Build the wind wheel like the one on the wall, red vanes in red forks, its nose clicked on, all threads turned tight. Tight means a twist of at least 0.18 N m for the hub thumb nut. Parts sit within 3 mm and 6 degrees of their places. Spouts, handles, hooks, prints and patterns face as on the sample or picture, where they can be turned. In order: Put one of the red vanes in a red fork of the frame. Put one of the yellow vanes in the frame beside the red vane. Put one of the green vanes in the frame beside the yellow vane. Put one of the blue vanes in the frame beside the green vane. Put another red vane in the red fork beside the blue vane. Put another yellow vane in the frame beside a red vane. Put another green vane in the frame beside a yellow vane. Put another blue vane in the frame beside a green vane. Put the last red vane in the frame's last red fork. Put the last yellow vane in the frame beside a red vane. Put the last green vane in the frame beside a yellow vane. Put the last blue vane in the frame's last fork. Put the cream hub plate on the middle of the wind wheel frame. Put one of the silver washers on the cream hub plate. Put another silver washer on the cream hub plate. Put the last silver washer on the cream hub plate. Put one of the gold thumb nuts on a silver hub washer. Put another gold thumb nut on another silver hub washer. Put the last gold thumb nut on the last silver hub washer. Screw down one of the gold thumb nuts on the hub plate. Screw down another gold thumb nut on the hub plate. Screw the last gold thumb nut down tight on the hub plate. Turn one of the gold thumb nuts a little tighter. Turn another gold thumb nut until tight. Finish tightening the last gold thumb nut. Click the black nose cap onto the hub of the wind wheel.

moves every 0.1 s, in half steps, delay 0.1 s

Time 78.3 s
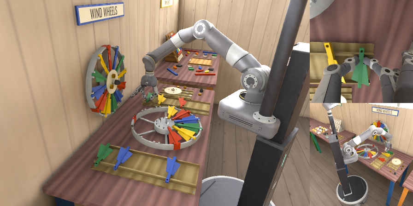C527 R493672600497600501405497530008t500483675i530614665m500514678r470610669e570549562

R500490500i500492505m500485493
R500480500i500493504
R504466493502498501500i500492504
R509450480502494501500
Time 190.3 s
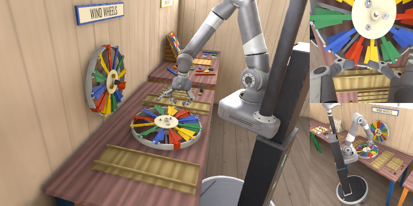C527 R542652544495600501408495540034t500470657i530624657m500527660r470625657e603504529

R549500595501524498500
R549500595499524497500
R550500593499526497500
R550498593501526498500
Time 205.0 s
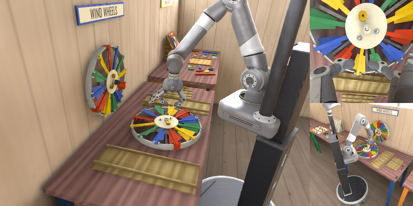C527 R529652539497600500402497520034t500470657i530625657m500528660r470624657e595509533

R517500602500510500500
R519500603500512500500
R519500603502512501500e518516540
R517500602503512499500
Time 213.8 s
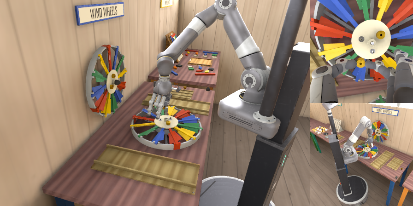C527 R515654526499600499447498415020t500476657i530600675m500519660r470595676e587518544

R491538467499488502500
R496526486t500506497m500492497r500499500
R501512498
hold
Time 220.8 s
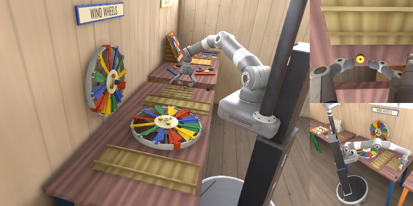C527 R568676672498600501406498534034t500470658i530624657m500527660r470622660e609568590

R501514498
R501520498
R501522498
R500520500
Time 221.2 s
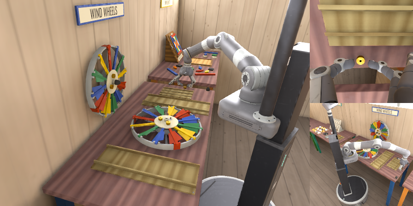C527 R569678672498600501406498534034t500470658i530624657m500527660r470622660e609569590

R500516500
hold
hold
R500504500499500502500t500504500m500496500r500503497
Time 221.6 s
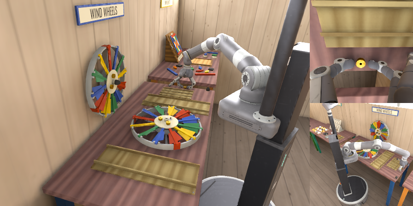C527 R569681672498600501406498534034t500470658i530624657m500527660r470622660e609571590

Rt500505500m500495500
R500502500m500495500
Rm500495500
Rt500502500m500495500
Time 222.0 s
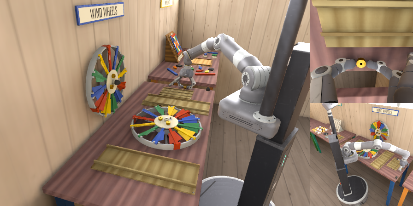C527 R569681672498600501406498534026t500474657i530624657m500523660r470621660e609571591

Rt500503500m500495500
Rt500499500m500499499
Rt500501499i500496503m500496497r500501499
Rt500503498i500493506m500492496r500497502
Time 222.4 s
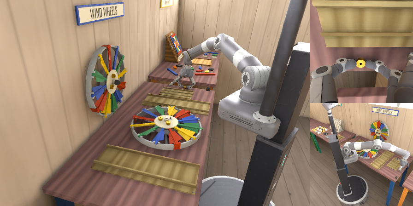C527 R569681672497600501406497534022t500475657i530623658m500520660r470621660e609571591

Rt500504498i500492506m500491496r500493505
Rt500506499i500492506m500491497r500493505
Ri500492506r500494504
Rt500506498i500492505r500495504
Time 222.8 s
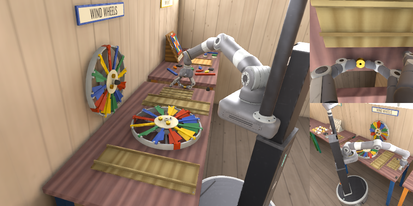C527 R568681672497600501406497534020t500475657i530615664m500518659r470614666e610571591

Ri500492505m500491496r500496503
R503500499i500492505
R504490498i500492505r500496502
R501476494i500492505
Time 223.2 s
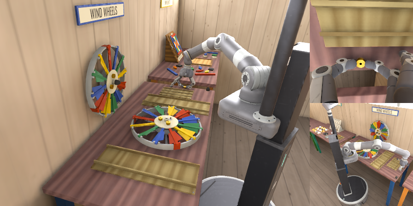C527 R568681672496600501406496534020t500476657i530608669m500519660r470610669e610571591

R496456484499494497500i500492505e508464491
R492438470501486498500i500491504
R489428450501478498500
R484426435499472497500
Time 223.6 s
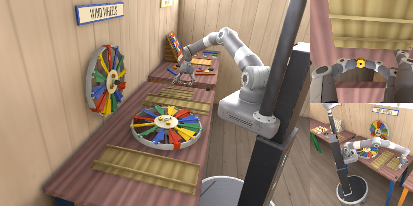C527 R567670667497600501404497527020t500476657i530597675m500519660r470602674e612562588

R479428428498468499500
R479434424498466499500
R480450417498462499500
R477468408498458499500
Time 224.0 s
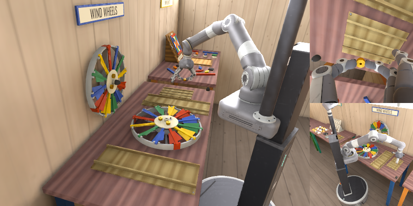C527 R563655651498600501400498502020t500476657i530595676m500519660r470602674e615543580

R473486402498456499500
R473496399498454499500
R474500397498454499500e507466472
R474500397498454499500e504468472
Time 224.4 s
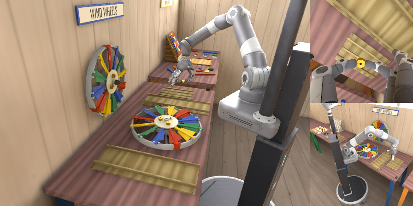C527 R557652629498600501405498468020t500476657i530595676m500519660r470602674e617530571

R474498397498454499500e500470472
R472498396498454499500e497472473
R472500396498454499500e494476474
R474500397498454499500
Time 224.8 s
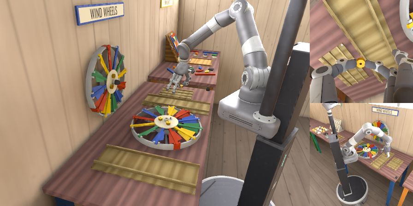C527 R551652606499600500423499436020t500476657i530595676m500519660r470602674e617523564

R473500399498454499500
R473498399498454499500
R474498397497456501500
R474500397497456501500
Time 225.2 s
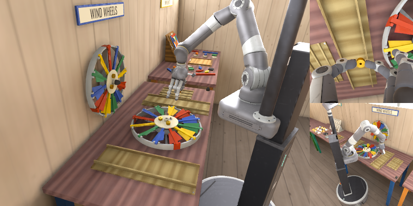C527 R544652583500600499450499413020t500476657i530595676m500519660r470602674e614518558

R474500397498454499500
R473500399498454499500
R474500397497454501500
R474498397499454502500e478498490
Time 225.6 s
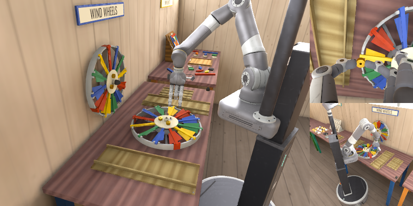C527 R538652557500600498489498401020t500476657i530595676m500519660r470602674e609515552

R473498399499454502500e473502491
R473500399497454501500e467504490
R474506400498456499500e460510493
R475514407498458499500e454516496
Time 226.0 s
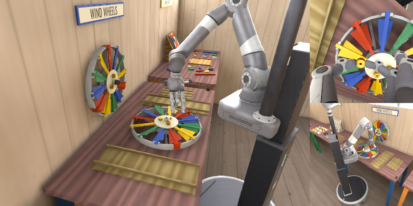C527 R532652537501600498520498402020t500476657i530595676m500519660r470602674e604515550

R479530424497466501500e448522502
R485540445497476501500
R493536468497486501500
R498526487
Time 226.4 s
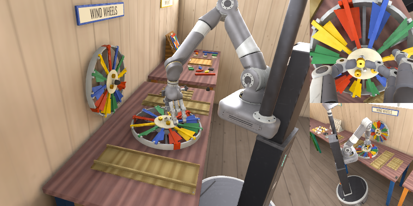C527 R528659522502600498542497409020t500476657i530595676m500519660r470602674e592519550

R500512496
hold
hold
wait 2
R499502502
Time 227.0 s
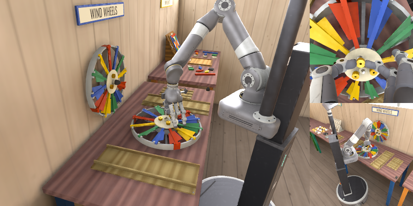C527 R528662521501600497543497410020t500476657i530595676m500519660r470602674e589521551

R499506502
R499508502
R500508500
R500508500
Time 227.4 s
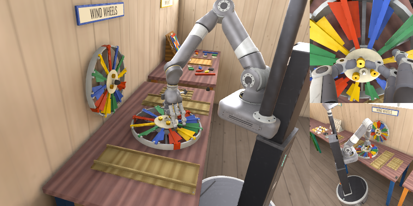C527 R528663521501600497543497410020t500476657i530595676m500519660r470602674e589522551

R500508500
R499506502
R500504500
R500502500
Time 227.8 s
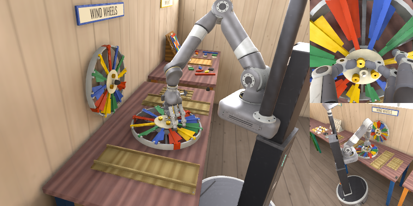C527 R528665521501600497543497410020t500476657i530595676m500519660r470602674e587523552

hold
R499500502500498500500
hold
hold
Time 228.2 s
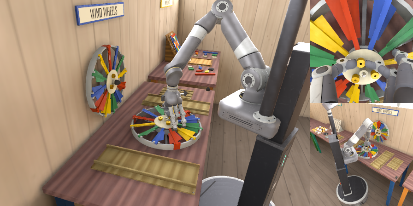C527 R528665521501600497544497410020t500476657i530595676m500519660r470602674e587523552

Rt500504498m500493497r500505497
R500498500t500501499m500497499r500502499
R500496500t500499500m500501500r500501500
Rt500498500m500502500r500499500
Rt500497500m500503499
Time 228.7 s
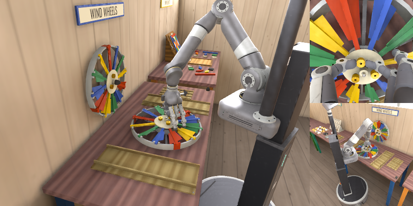C527 R528665521501600497544497410022t500475657i530595676m500521661r470602674e587523552

Rt500495500m500504499r500498502
Ri500513493m500505499r500510494
Rt500498501i500520489m500504500r500516489
R502498501t500498501m500504500r500517488
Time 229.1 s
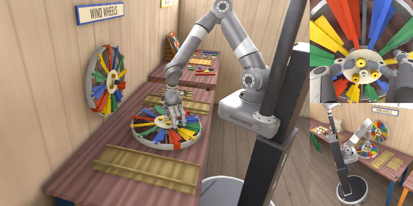C527 R527665521501600497544497410031t500471657i530601672m500525660r470606671e587523552

R502486501t500496501i500516489m500506500r500513490
R500474500i500511492r500509492
R500462500i500509493m500503500
R500454500t500498500r500504497
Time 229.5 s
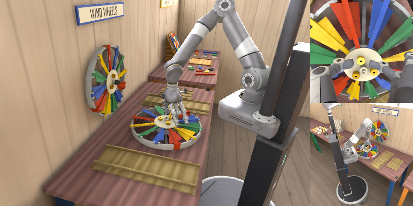C527 R528661521501600497544497410040t500468658i530621660m500531660r470621660e589521551

R502458501
R500468500i500501499
R500484500
R500496500
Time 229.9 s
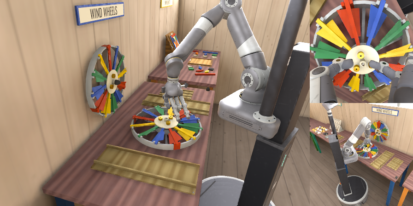C527 R528652521501600497544497410041t500467658i530624657m500531660r470624657e595517548

hold
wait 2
Rt500493508m500507507
Rt500478517m500525517
Rt500457519m500545518
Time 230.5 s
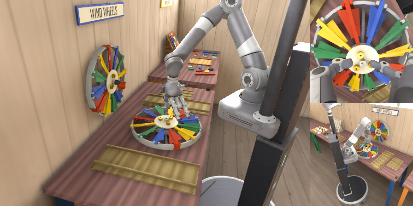C527 R528652521501600497544497410050t500463662i530624657m500536665r470625657e595517548

Rt500451511m500549510
Rt500466503
Rt500481498m500515498
Rt500491498
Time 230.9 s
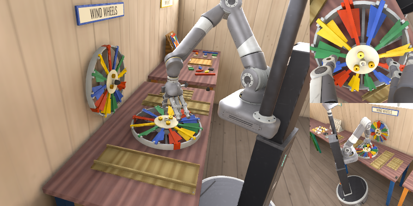C527 R528652521501600497544497410152t500414678i530624657m500589679r470625657e595517548

hold
Rt500502499m500496500
R498500499500504500500t500511500m500488500
R496500500500506500500m500488500
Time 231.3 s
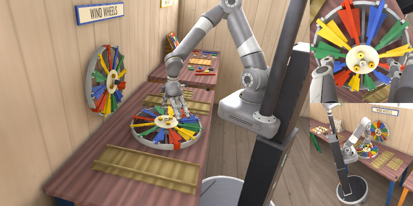C527 R528652521501600497543497410152t500411677i530624657m500587678r470625657e595517548

R491500499502506501500t500510499m500489499
R491502499502508501500t500508499m500489499
R491502499500510500500t500507499m500489500
R491502499500510500500t500506499m500488500
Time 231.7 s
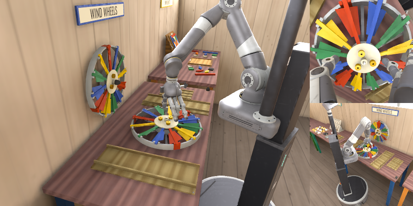C527 R526653521501600498538498407124t500423676i530624657m500571678r470625657e594517548

R491502499500510500500t500507499m500487500
R489500498500510500500t500508500m500488500
R489500498500510500500t500509500m500488500
R491502499500510500500t500509500m500488500
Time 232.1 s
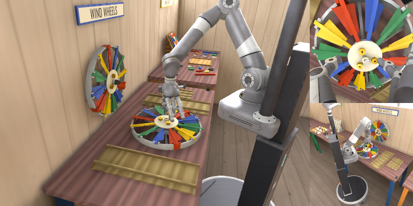C527 R523653521501600498530498405102t500431676i530624657m500556678r470625657e592517547

R491502499500510500500t500509500m500488500
R491502499500510500500t500509500m500488500
R489502498502510501500t500510500m500488500
R489500498502510501500t500510500m500488500
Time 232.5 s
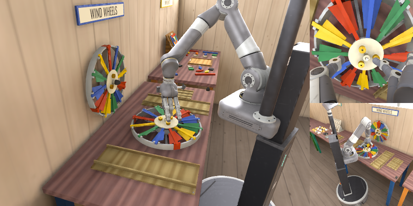C527 R521654521501600498522498403078t500441676i530624657m500542678r470625657e590518547

R491500499500510500500t500510500m500488500
R491502499500510500500t500512500m500489500
R490502501500510500500t500512500m500495500
R489500498500510500500t500512500m500496500
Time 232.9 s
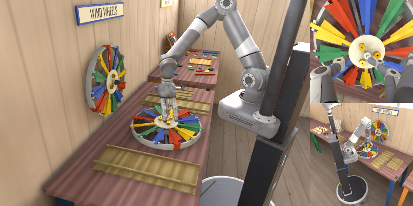C527 R519654521500600498514498401050t500455676i530624657m500527678r470625657e588519546

R491500499500508500500t500512500
R491502499502508501500t500512500m500498500
R491502499502510501500t500508500
R489500498500510500500t500502499i500499501m500494499r500498501
